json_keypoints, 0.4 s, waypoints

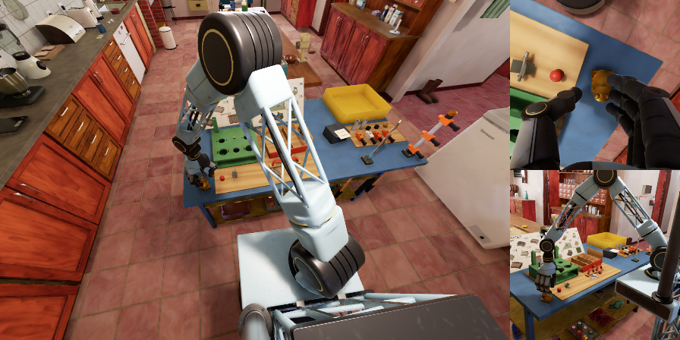R 540 394 83, 0 -1 -100, -38 93 -1, 48, tips 0 -35 176, 30 28 177, 0 36 179, -30 33 178. Base. Camera 11 194 860, 57 -8 -82, -14 -99 0
{"arm": {"points": [539.8, 394.9, 203.5, 552.7, 362.6, 83.7, 527.0, 425.5, 83.3], "thumb": [0.0, -35.3, 175.6], "index": [30.3, 28.3, 176.8], "middle": [0.0, 35.9, 178.8], "ring": [-30.3, 33.1, 178.2]}, "base": [0.0, 0.0, 0.000]}

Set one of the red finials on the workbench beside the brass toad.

{"arm": {"points": [557.8, 318.7, 208.0, 566.9, 283.1, 88.5, 548.8, 350.9, 87.6], "thumb": [0.0, -37.7, 175.7], "index": [30.3, 35.1, 178.3], "middle": [0.0, 35.7, 178.3], "ring": [-30.3, 35.8, 178.1]}, "base": [-0.2, 0.0, 0.000]}
